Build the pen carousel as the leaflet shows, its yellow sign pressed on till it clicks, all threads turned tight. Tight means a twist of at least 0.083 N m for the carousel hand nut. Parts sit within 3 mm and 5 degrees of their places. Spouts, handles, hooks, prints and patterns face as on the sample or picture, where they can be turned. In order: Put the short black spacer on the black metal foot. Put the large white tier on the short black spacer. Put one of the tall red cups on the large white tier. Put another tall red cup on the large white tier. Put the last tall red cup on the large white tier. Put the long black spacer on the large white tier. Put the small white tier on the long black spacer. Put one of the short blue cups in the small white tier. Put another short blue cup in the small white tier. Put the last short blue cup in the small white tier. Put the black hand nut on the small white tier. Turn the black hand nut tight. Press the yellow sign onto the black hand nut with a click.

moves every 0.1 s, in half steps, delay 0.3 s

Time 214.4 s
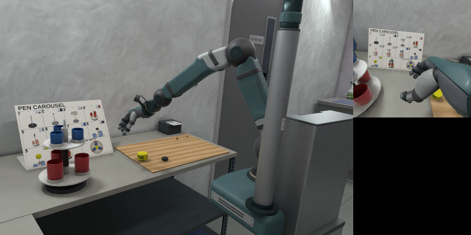C514 R451589550449583479462500592052t515513624i521580626m504581626e555499498

R576536568511490475500
R576540568511490475500
R575540566513488476500
R574544565514488477500
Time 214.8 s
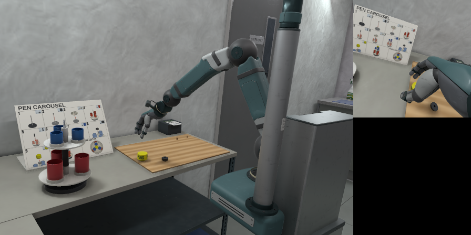C514 R468596564466593484458500591052t515513624i521580626m504581626e558499502

R574548562513488479500
R572552561513488479500
R567556558511488480500
R554558545508490486500
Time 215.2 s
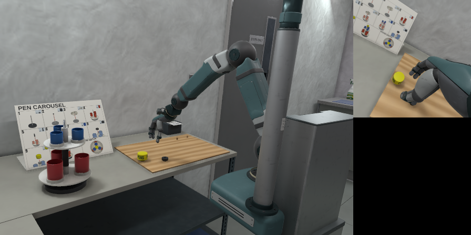C514 R484606577484598491450500587052t515513624i521580626m504581626e558501508

R540558534507494490500
R525552520
R513544510503498497500
R506526503
